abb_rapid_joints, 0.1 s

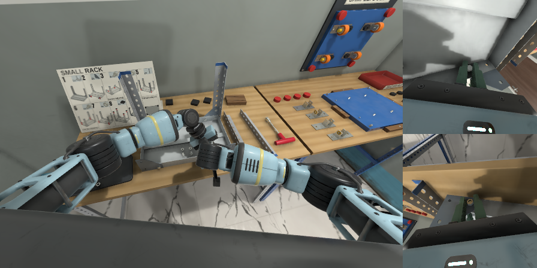R joints 72 13 -85 95 24 -96 56, 492 -36 22, 51 -19 -84, -28 89 -37, 18. L joints 79 13 -77 60 98 -65 -133, 523 -26 23, -17 -58 -80, 24 -81 54, 12. Torso joints 477. Base. Head 5 49. Camera 143 7 575, 66 5 -75, 8 -100 0
T_ROB_R: MoveAbsJ [72.4,12.5,-84.6,94.7,24.0,-96.1,56.5], vmax, fine, tool0;
T_ROB_R: g_MoveTo 18.0;
T_ROB_L: MoveAbsJ [78.6,12.5,-77.4,60.5,98.0,-65.0,-132.7], vmax, fine, tool0;
T_ROB_L: g_MoveTo 11.8;
Set_torso [477.2];
Set_base [0.0,0.0,0.0];
Set_head [4.6,48.7];

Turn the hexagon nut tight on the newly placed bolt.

T_ROB_R: MoveAbsJ [73.5,8.8,-87.9,91.4,21.1,-101.4,55.9], vmax, fine, tool0;
T_ROB_L: MoveAbsJ [78.5,12.3,-77.5,60.5,98.2,-65.2,-132.8], vmax, fine, tool0;
T_ROB_L: g_MoveTo 2.4;
Set_base [0.0,0.1,0.0];
Set_head [4.7,48.7];
